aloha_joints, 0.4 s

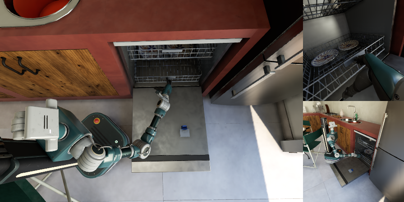R joints 28 22 -29 73 61 -31 28, 670 -52 288, 17 77 -61, 98 -16 7, 96, tips 15 -12 123, 22 109 123, 4 106 125, -13 107 122, -28 104 102. Torso joints 179. Camera 291 -349 1449, 19 21 -96, 69 -72 -2
[0.488, 0.388, -0.503, 1.277, 1.063, -0.541, 0.482, 1.00, 0.015, -0.012, 0.123, 0.022, 0.109, 0.123, 0.004, 0.106, 0.125, -0.013, 0.107, 0.122, -0.028, 0.104, 0.102, 0.179]

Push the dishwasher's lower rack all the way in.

[0.536, 0.338, -0.518, 1.204, 1.048, -0.531, 0.471, 1.00, 0.015, -0.012, 0.123, 0.023, 0.110, 0.122, 0.004, 0.106, 0.125, -0.013, 0.107, 0.122, -0.028, 0.104, 0.102, 0.179]
